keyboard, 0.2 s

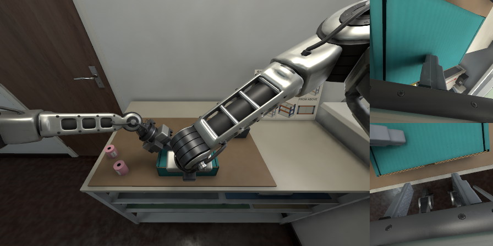R 11 389 193, 0 96 27, 100 0 0, 68. L -35 423 285, 67 74 -5, 74 -67 6, 0. Base. Head 0 43. Camera 529, 0 68 73, 100 0 0

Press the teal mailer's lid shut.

L> f2 s2
